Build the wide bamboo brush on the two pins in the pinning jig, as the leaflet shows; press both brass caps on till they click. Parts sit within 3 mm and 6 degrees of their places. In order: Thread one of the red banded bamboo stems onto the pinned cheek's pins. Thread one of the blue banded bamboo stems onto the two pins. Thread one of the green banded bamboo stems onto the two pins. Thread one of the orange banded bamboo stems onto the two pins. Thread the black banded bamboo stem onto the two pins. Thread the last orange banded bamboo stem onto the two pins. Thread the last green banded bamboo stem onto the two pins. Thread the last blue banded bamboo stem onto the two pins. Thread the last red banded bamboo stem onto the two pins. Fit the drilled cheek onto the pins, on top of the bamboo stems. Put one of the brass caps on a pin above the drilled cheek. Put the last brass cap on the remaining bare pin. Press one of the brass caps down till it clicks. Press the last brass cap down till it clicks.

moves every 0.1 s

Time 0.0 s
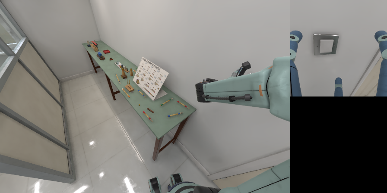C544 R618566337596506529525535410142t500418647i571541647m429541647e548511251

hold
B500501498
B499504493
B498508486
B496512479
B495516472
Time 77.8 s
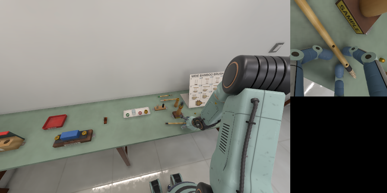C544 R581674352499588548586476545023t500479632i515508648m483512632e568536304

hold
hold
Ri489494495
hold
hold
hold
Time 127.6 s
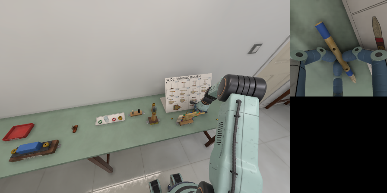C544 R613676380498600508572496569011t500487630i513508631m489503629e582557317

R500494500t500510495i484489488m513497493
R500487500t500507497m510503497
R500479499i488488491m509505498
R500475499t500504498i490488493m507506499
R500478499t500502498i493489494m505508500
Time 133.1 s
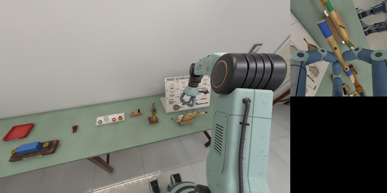C544 R575633365501597477427485433010t500488631i514508632m490502630e559534304

R508508480498495499500
R507509482498496499500i494494496m503504499
R505509487499497499500
R503509494
R501508499i492494495m504502499
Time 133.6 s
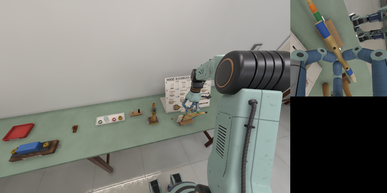C544 R579638357503597475431484429011t500487631i515507633m489504630e560532302

R500507500t500502498m505502498
R500505500t500503498i491494494
R500503500
hold
hold
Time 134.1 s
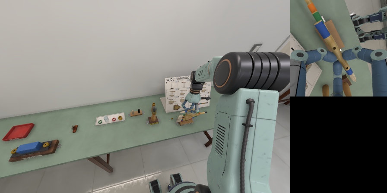C544 R579640357504597475431484429011t500487631i515507632m489504630e560533302

hold
R500506500
R500513500
R500517500
R500518500
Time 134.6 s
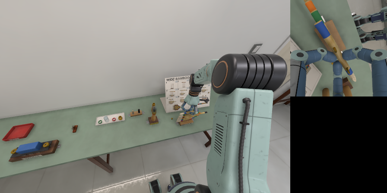C544 R579646357503597475431484429011t500487631i515507632m489504630e560535304

R500514500
R500508500
R500504500
hold
hold
Rt500501499i496497497m503501499
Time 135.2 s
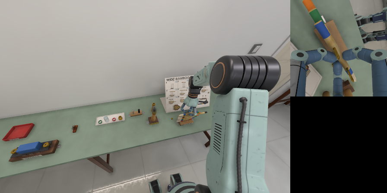C544 R579649357504597475431484429011t500488630i515507632m489504630e561536306

Rt500500501i499500500m500500501
Rt500498500i502501500m498501500
Rt500495500i503502500m496502500
Rt500491501i506503500m492506501
Rt500491502i505504500m492506502
Ri502502500m494505502
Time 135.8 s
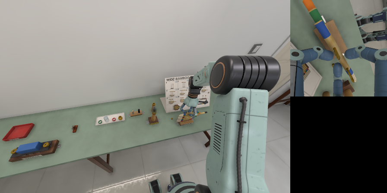C544 R579650357504597475431484429026t500479632i521511633m483508631e561537306

Rt500498501
R500495500i499500500m499502501
R500488500i499500500
R500480500
R500472500
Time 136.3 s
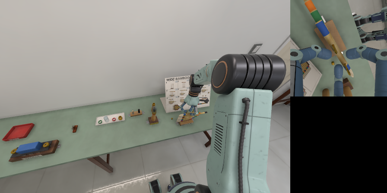C544 R579645357504597475431484429030t500477633i520512633m480511632e560534304

R500472500
R500478500
R500487500
hold
R500499500
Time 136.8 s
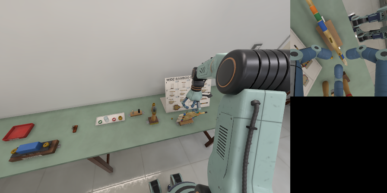C544 R579635357504597475431485429030t500477633i520512633m480511633e559531300

hold
hold
R503498500503503499500t500502499i498499499m502499499
R508495500506507498500t500505497i493496496m507496496
R514492499509511498500t500502499i497498498m503498498
R519490499512515497500t500505498i493496496m507496496
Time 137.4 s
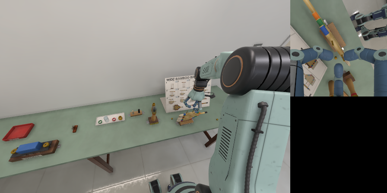C544 R582633357504599483424492435021t500481631i516509630m485509630e560528296

R522490498513519497500t500498502i502501503m497502503
R524491499513522497500t500498502m497502503
R526493499512523498500i504502503
R527495499511523499500
R528498499509523500500
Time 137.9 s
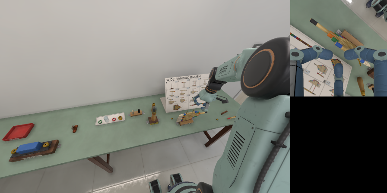C544 R596629358505600505405506471025t500479633i518510633m482510633e562522287

R528500500507524501500
R528502501506525502500
R528503500505524502500
R529504500505524502500
R529504499505525503500
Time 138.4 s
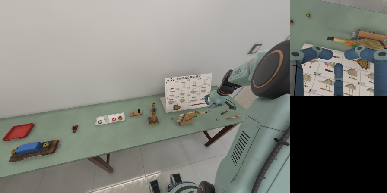C544 R611630358506599513402504517025t500479633i518510633m482510633e568524287

R529504499505525504500
R529504500505524504500
R528503500505524503500
R528503500505524504500
R529503500505524505500
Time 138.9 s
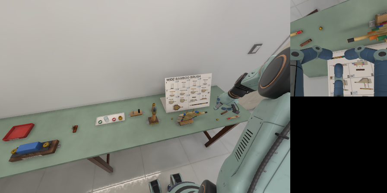C544 R627632359506598520421493560025t500479633i518510633m482510633e576527289

R529504500505524505500
R528504500505524505500
R528504499505524505500
R529503499505524505500
R529503500505524506500
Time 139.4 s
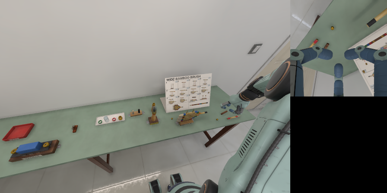C544 R641633359506597525453481586025t500479633i518510633m482510633e585531291

R528504500505524506500
R528504500505524506500
R528504500506524507500
R528505499506523508500
R529508499505523509500
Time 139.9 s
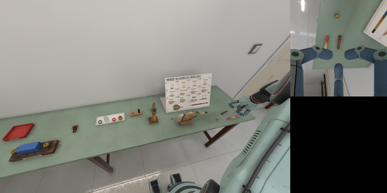C544 R658636359506595532504468595025t500479633i518510633m482510633e595537292

R529512500505523510500
R529517500506522511500
R528522499506521513500
R527527499506521515500
R526531500505520515500
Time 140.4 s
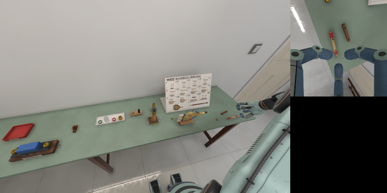C544 R674646360498592539550467580025t500479633i518510633m482510633e610551293

R523531500504516515500
R518528499504512513500
R512521499503509509500
R508514499502506506500
R503507500
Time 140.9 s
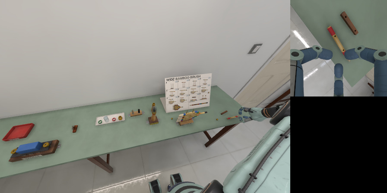C544 R682659360488589545572477565025t500479633i518510633m482510633e622567293

hold
hold
hold
Ri494497502
hold
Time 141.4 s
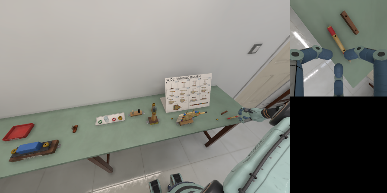C544 R683660360488588545573477565024t500479633i516509634m482510633e622568293

hold
Ri499499503
Ri501501503
Ri502501504
Ri503502504
hold
Ri503502504
Ri503502503
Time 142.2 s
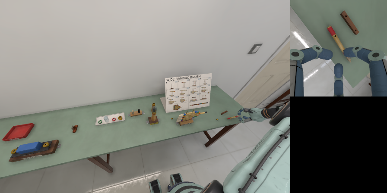C544 R683659360488588545573477565025t500479633i518510642m482510633e622568293

Ri503502503
Ri504502503
R500501501i504502503
R500508504
R499517508
R498525513
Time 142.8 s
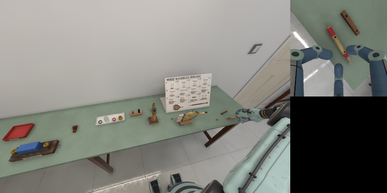C544 R682663362488588545573477565029t500479633i522513646m482510633e623571294

R498529515500501500500
R498525511
R498517507
R499508503
hold
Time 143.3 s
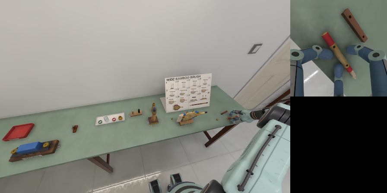C544 R681674367488588545573477564029t500479633i522513646m482510633e624580297

hold
Ri494497501
hold
Ri494497501
Ri494496500
Ri493496499
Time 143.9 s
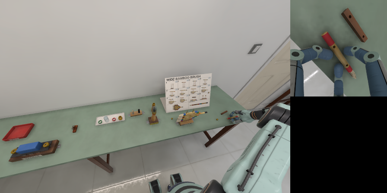C544 R681674367488588545573477564024t500479633i516510647m482510633e624580297

Ri492495499
Ri492495498
Ri492495498
Ri490494496
hold
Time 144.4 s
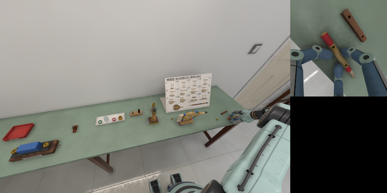C544 R681674367488588546573477564021t500479633i511507648m482510633e624579297

hold
R500495499i492495496
R501488498
R502478496
R501474494
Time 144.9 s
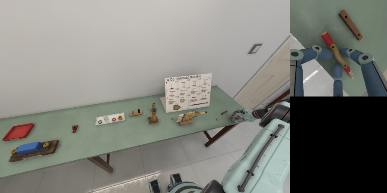C544 R682668366488588545573477564020t500478633i510506648m481509633e623576296

R501479495
R501485496
hold
R500498500
R500500500
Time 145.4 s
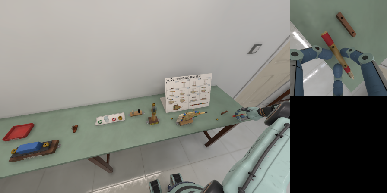C544 R682661364488588545573477564020t500478633i510506648m481509633e622571295

hold
R500499500
R497494500500498498500
R493487500499495494500
R487477501497492490500
R481469501496489488500
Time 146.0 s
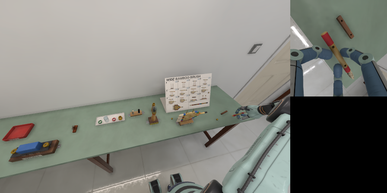C544 R679656364493590543566472570020t500478633i510506648m481509633e617563295

R476464501495484485500
R473464501494481484500
R470468501494480485500
R470474501493478487500
R470480500493477488500
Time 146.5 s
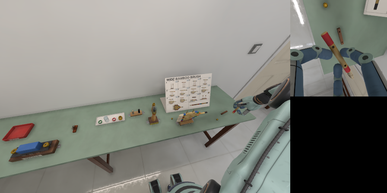C544 R665638364505594534528466590020t500478633i510506648m481509633e600543294

R469485501493477490500
R469490501493477492500
R469494501493476492500
R470495500493476493500
R469495501493476494500
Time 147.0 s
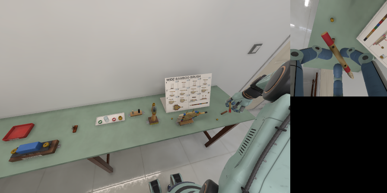C544 R648633363508596526480477595020t500478633i510506648m481509633e587534293

R469496501493476495500
R469496500493476495500
R469495500494476495500
R468496501493475496500
R469496501493476496500
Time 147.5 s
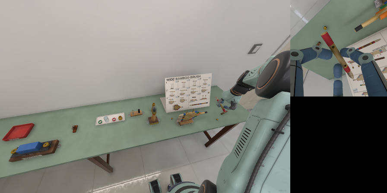C544 R630631363508598517436492577020t500478633i510506648m481509633e578529293

R470496501494476496500
R469496500493475497500
R469495500493475497500
R469496501493476498500
R469496501493476499500
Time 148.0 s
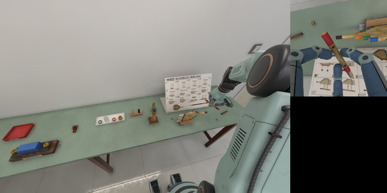C544 R613628363508599509408504540020t500478633i510506648m481509633e569526291

R469496500494475499500
R469496500494475499500
R469496501493475499500
R469497501492475500500
R470499501491476501500
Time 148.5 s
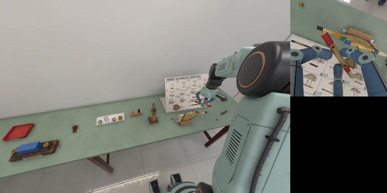C544 R596626362508600500401508491020t500478633i510506648m481509633e563525291

R471500501490477501500
R471502501488478502500
R472504501486478503500
R474507501484480504500
R476508501483481504500
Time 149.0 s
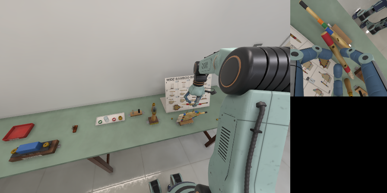C544 R581627362508597479413497450020t500478633i510506648m481509633e559530299

R478509502483483505500
R481510501484486505500
R486508501488491504500
R491505500492495503500
R496503500496497501500
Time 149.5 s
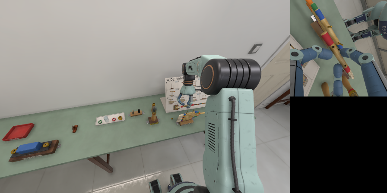C544 R572631362509590458427477436020t500478633i510506648m481509633e557540310

R499501500
hold
hold
R508502496
R516504491501500501500
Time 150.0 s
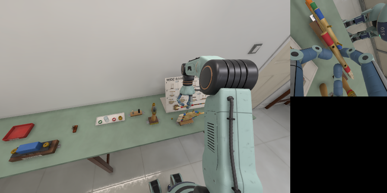C544 R573632361510589456428475435020t500478633i510506648m481509633e557541311

R519506489
R518507489501501500500
R511508493
R504508498
R500508500
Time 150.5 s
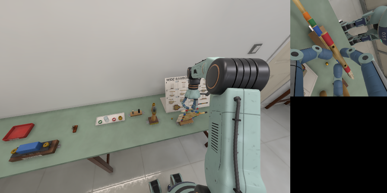C544 R580636357508590457428476435020t500478633i510506648m481509633e560539309

R499506500
R500503500
R500501500
hold
hold
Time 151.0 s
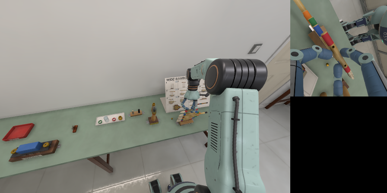C544 R580638357509590457428476435020t500478633i510506648m481509633e560540310

R500508500
R500515500
R500514500
R500510500
R500505500
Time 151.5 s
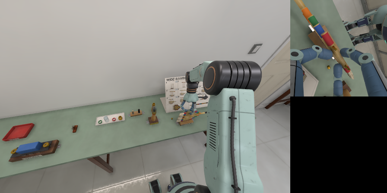C544 R580643357509590457428476435020t500478633i510506648m481509633e560542312

hold
hold
Ri506503500
hold
hold
Ri506503499
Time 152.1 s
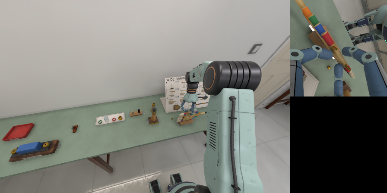C544 R580643357509590457428476435023t500479633i515508647m482510633e560542312

Ri506504500
Ri507504500
hold
hold
Ri501501500
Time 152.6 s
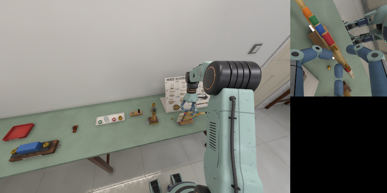C544 R580643357509590457428476435029t500479633i523513647m482510633e560542312

hold
hold
R499492504
R498481508
R500469510502501499500
R503463509505504498500
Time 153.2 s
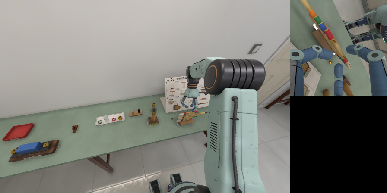C544 R580633360509591459427478435029t500479633i523513647m482511633e560540310

R510470505512509497500
R517480503518513496500
R521486501520516496500i500500499
R522489501519518496500
R523493501516520497500
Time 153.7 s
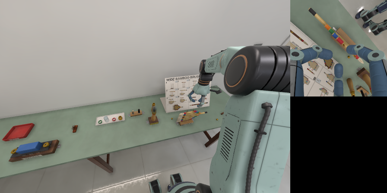C544 R589624363508599488410502456029t500479633i522513646m482511633e561528296

R525496502514521498500
R527499503511523499500
R529502502509524500500
R529504503507525501500
R528504503506525501500
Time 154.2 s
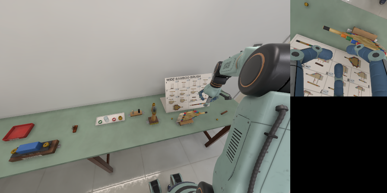C544 R604625365506600503400506501029t500479633i523513646m482511633e566526292

R529504503506525501500
R529504502507525502500
R529505502507525502500
R529505503506525503500
R529504503506525504500
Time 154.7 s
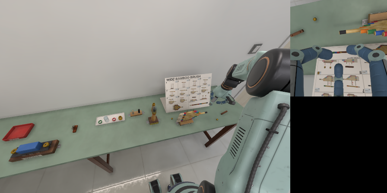C544 R620627367505599512413499548029t500479633i523513646m482511633e573529294

R529504503506525504500
R529504503506524504500
R529505502506525504500
R529505502506525504500
R528505503506524505500
